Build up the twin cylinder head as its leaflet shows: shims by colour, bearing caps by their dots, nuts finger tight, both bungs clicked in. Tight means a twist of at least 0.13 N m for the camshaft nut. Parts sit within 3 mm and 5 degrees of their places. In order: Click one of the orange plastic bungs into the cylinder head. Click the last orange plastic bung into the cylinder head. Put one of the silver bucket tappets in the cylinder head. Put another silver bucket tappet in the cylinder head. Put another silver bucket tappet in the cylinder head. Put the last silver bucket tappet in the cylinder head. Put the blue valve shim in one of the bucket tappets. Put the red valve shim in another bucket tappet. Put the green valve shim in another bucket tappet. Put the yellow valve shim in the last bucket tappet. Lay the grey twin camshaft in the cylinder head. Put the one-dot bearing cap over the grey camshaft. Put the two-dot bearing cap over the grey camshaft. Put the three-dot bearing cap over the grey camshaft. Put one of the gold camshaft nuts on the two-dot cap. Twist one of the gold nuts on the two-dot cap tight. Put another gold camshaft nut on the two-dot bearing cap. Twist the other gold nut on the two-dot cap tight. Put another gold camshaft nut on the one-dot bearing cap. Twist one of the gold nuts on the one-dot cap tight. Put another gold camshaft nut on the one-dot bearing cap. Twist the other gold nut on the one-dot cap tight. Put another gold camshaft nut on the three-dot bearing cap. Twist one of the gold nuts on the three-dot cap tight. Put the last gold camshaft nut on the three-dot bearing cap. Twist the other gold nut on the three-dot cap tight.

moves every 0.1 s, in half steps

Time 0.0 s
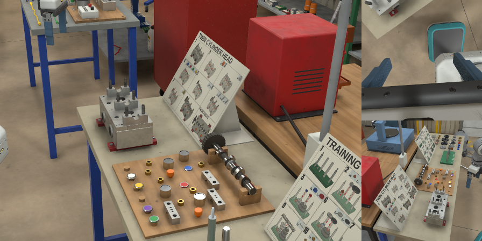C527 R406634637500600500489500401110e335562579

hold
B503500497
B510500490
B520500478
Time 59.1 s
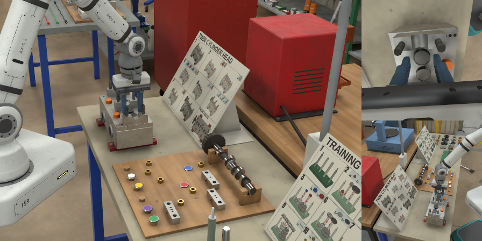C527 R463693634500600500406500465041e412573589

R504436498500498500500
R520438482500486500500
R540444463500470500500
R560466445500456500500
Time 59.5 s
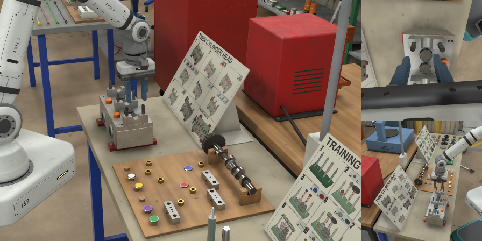C527 R468681629500600501412501452041e407569583

R573492433498448500500
R578512428498440500500
R576522431500436500500
R574530431500434498500
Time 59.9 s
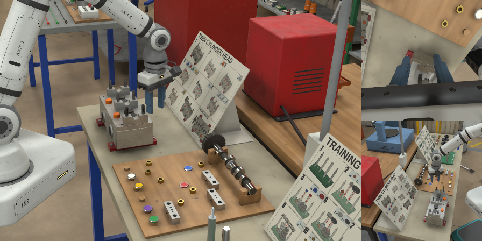C527 R484683614499600501440500420041e415571579

R572538431500432498500
R571544435498432498500
R569552437498434498500
R565560440500436498500
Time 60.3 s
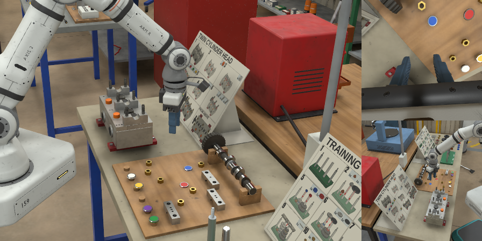C527 R498693600500600500484500401041e427577577

R558566445500438500500
R549576454500444498500
R536582465498452498500
R520572480498468498500
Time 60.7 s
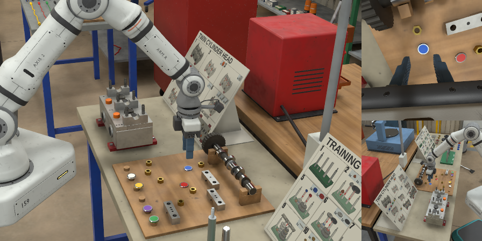C527 R507709591500600500522500402041e441585576

R507554493500484500500
R500528500
R500510500
R500500500500500498500
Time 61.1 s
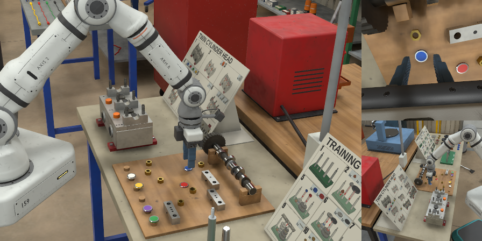C527 R508715591500600500526500403041e445589576

hold
hold
R498512500
R498524502
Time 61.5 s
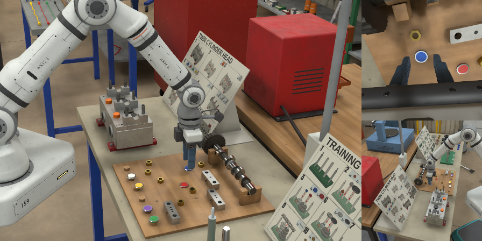C527 R508716591500600500526500403041e445589576

R498528502
R500520500
R500510498
hold
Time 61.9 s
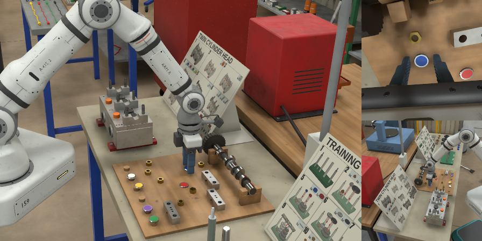C527 R508720591500600500526500403041e448592577

R500500500
R498500500500500500460
hold
hold
hold
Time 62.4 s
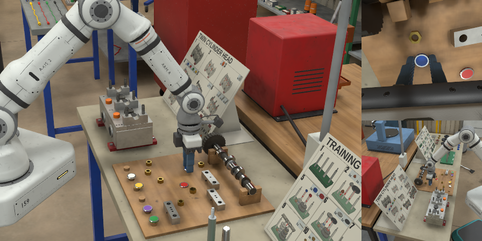C527 R508720591500600500526500403026e448592577

hold
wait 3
R500476500
R500450502500502500500
R493426511500510500500
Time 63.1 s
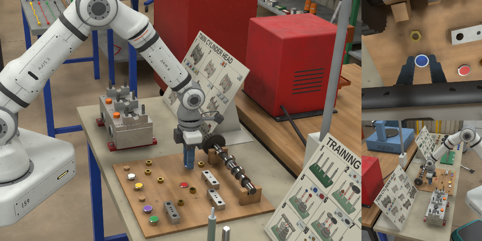C527 R508715591500600500526500403026e445589576

R483416522500520500500
R470412540500530500500
R458414553500536502500
R449424566500540502500
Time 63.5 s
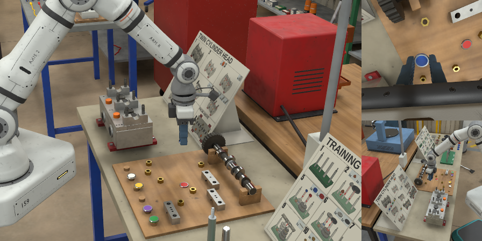C527 R502697599500600500506500400026e433580577

R446434575500542502500
R441446580500546500500
R437454582500548500500
R434462584502548502500
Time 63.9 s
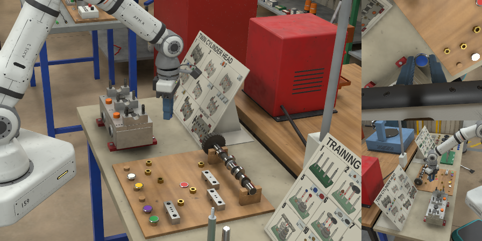C527 R490685615501600499474499403026e421574581

R436468588502548502500
R434476588500550502500
R434480590500550500500
R432484591502548500500
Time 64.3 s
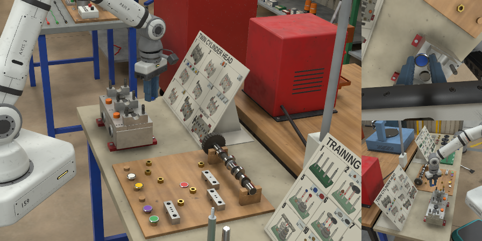C527 R476680633500600499442500419026e413572586

R432488591502548500500
R432494591502546502500
R432500591500544502500
R432504591500542502500
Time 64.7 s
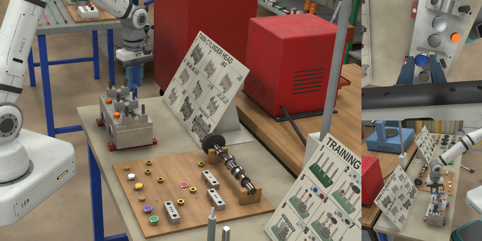C527 R462678652500600500418500442026e409573593

R432512589502540500500
R442528575502534500500
R455544558500526500500
R476552533500514502500
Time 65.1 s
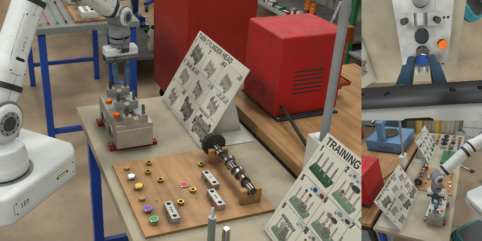C527 R450684668500600499407500464026e407577603

R491548511
R500530498
R502512498
hold
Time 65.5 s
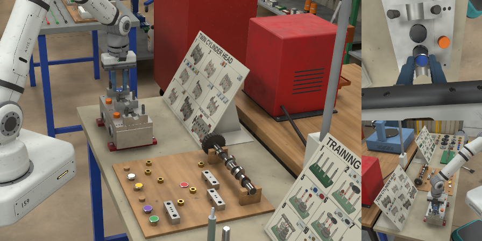C527 R449690670500600500406500466026e408579606

hold
R504514500
R504528500
R504532500
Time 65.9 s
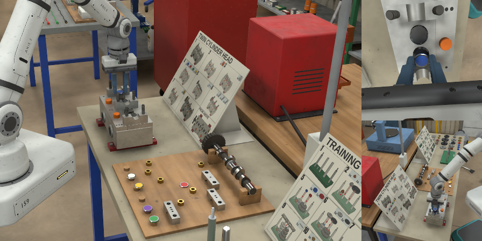C527 R450693670500600500406500465026e409580607

R502522500
R500512500
hold
hold
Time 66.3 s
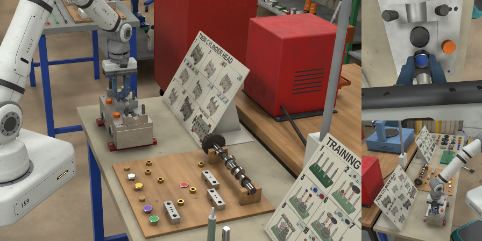C527 R450696670500600500406500465026e410581608

R500502500500500500511
hold
hold
hold
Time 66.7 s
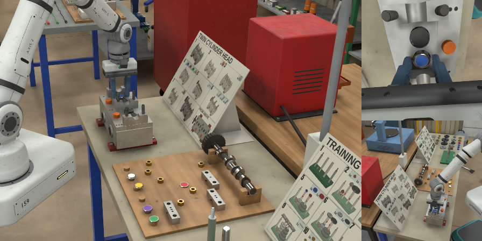C527 R450697670500600500406500465037e410581609

hold
hold
R500474500
R500450500
R505434491
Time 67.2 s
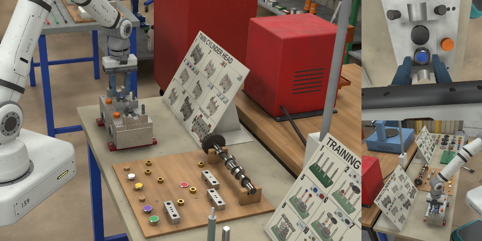C527 R450692670500600500406500465037e409579606

R513436476500500500503
R530446446
R545462418
R553478401
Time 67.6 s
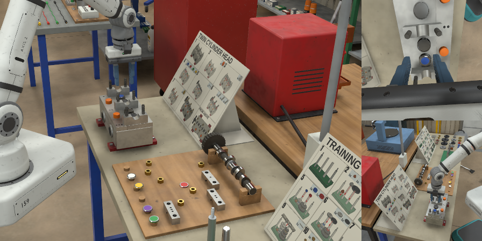C527 R456681659500600500406500465040e407574597

R556488399
R556496399
R556502397
R556506397
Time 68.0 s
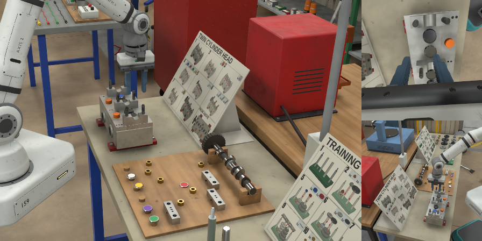C527 R467679638500600500406500465040e409571586

R556510399
R556512399
R554516399
R554520399
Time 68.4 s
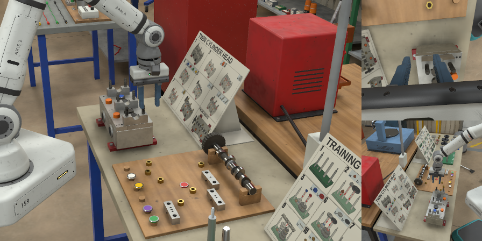C527 R478682617500600500406500466040e412570579

R557524401
R557528401
R555532401
R553538403
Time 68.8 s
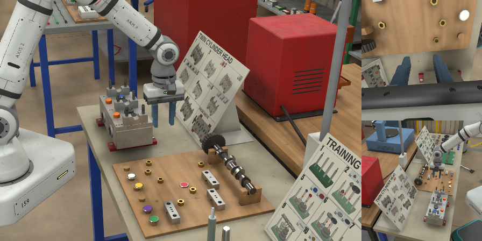C527 R490687596499600500406500465040e420572573

R553542405
R551550407
R548558414
R541572425
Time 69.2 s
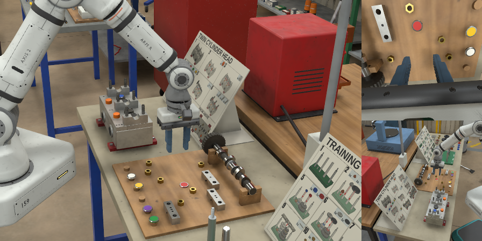C527 R500698577499600500406500465040e431577567

R533582440
R520578465
R509562487
R500534500
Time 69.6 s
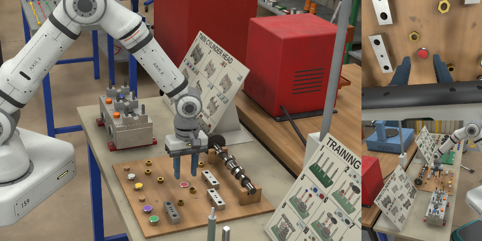C527 R505713568499600500406499465040e443585564

hold
hold
hold
R498514500
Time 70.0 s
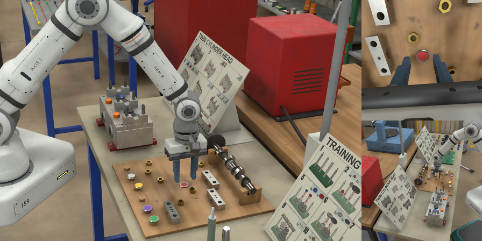C527 R505714568500600500406500465040e443586564

R496526502
R496528502
R498520500
R500510500
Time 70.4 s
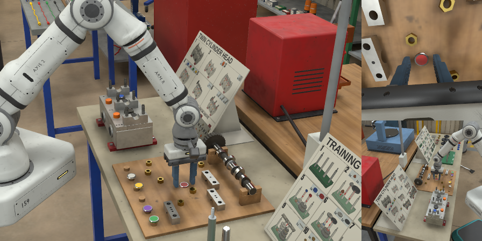C527 R504719569500600500406500465040e446588565

hold
hold
R498500500500500500461
hold
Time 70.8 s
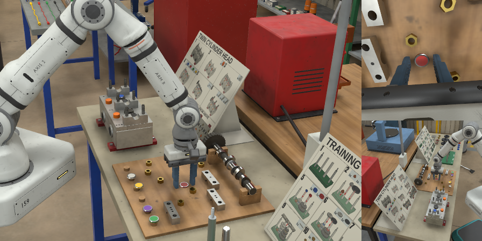C527 R504720569500600500406500465036e446589565

hold
R500498500
hold
hold
hold
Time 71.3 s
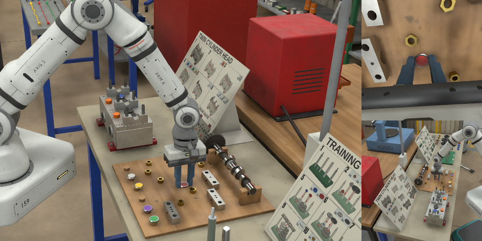C527 R504720569500600500406500465026e446589565

R500478500
R498454502
R491432513
R483424528
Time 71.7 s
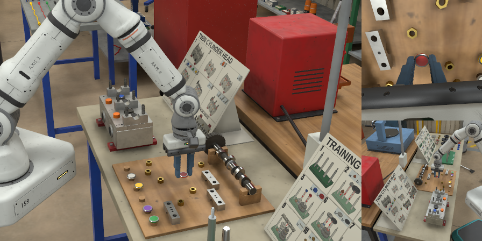C527 R503710570500600500406500466026e441584565

R473422547500500500500
R465428563
R459436575
R455444582
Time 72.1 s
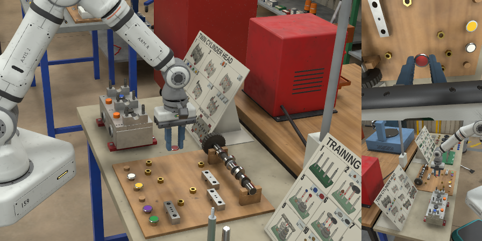C527 R496695584500600500406500466026e429576569

R454450584
R452456586
R450462589
R448466589
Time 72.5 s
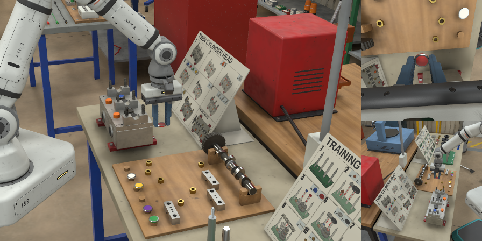C527 R486686602500600499406500466026e418572574

R448468591
R448472591
R451476592
R449480593
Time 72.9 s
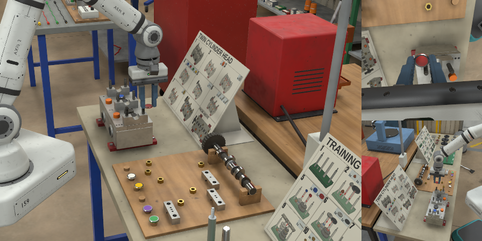C527 R475681621500600499406500466026e411570579

R447482595
R447486595
R449490595
R449494593
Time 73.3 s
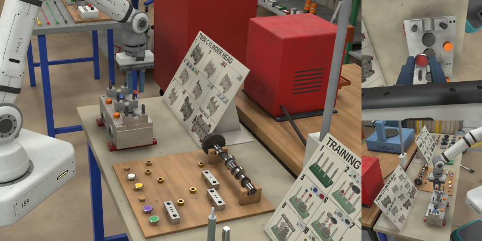C527 R464678641500600499406500466026e407570586

R447500595
R448510591
R459532575
R472548554
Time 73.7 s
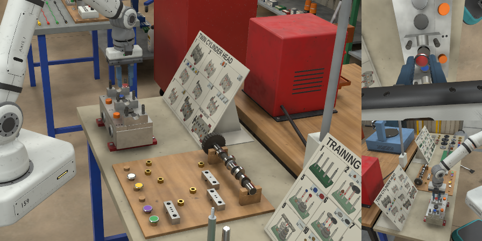C527 R455682658500600499406500465026e406573595

R485556526
R495548509
R500528500
R500510498
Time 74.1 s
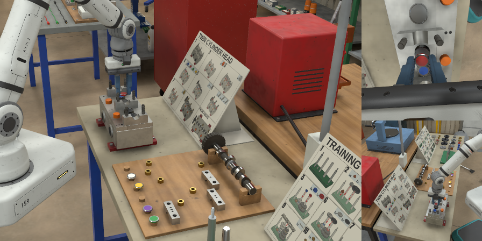C527 R454690661500600500406500466026e409576601

hold
hold
R500516500
R498532498
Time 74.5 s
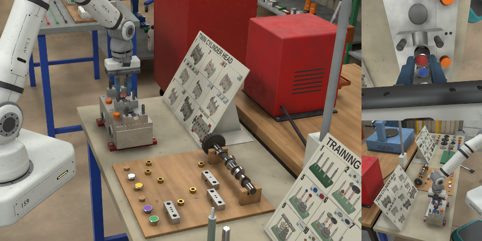C527 R453692660500600500406500466026e409577601

R498534498
R500522500
R500510500
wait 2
R500504500500500500511
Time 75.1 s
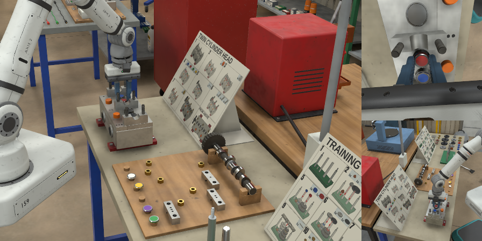C527 R453696660500600500406500466026e410578603

hold
hold
hold
hold
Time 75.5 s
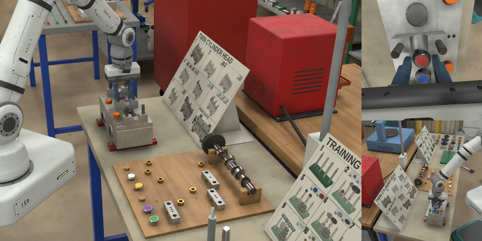C527 R453697660500600500406500465037e411578603

hold
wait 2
R500476500
R500450498
R501434492
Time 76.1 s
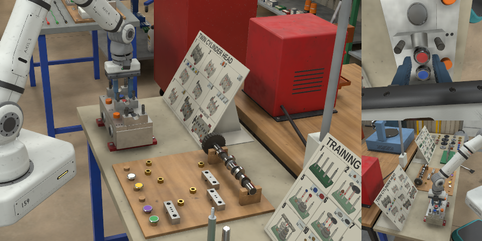C527 R453692660500600500406500465037e409577601

R506434479500500500503
R514442450
R520454417
R524470396
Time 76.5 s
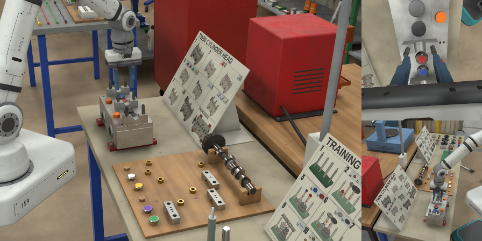C527 R455680650500600500406500466040e405571591

R525484392
R525498390
R525504388
R527508390
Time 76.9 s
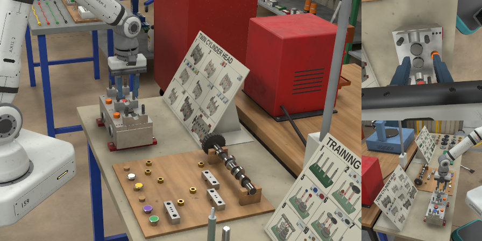C527 R460679627500600501406500466040e402567579

R527512390
R527516390
R527518390
R525520390
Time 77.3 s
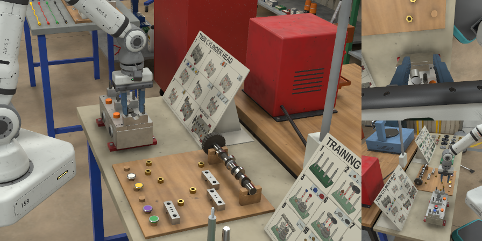C527 R466681605500600501406500466040e401565571

R525522390
R525524390
R527526392
R527528392
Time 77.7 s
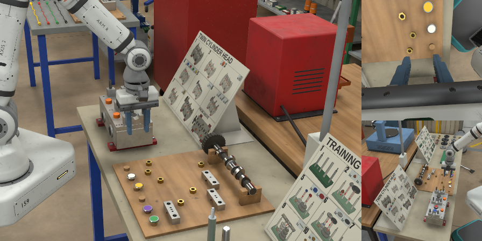C527 R471686582500600501406500466040e404566565

R525532392
R525534392
R528534394
R526536394
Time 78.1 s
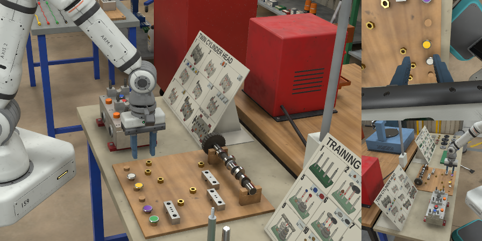C527 R476693560500600501406500466040e411568560

R526538394
R526540394
R526544396
R524552400
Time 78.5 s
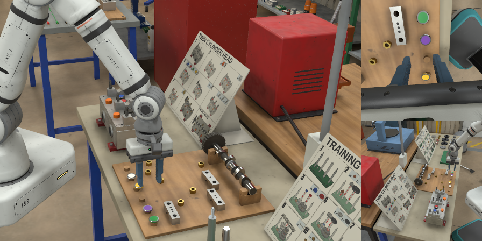C527 R481701539500600501406500465040e421572551

R522556411
R517556438
R508548467
R503530488
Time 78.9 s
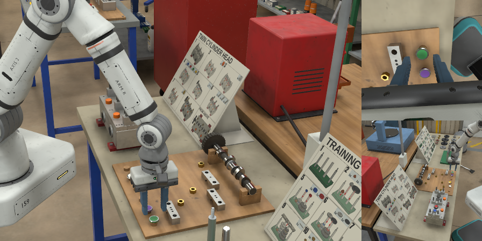C527 R484712525500600501406500466040e431579543

hold
hold
hold
R500510504
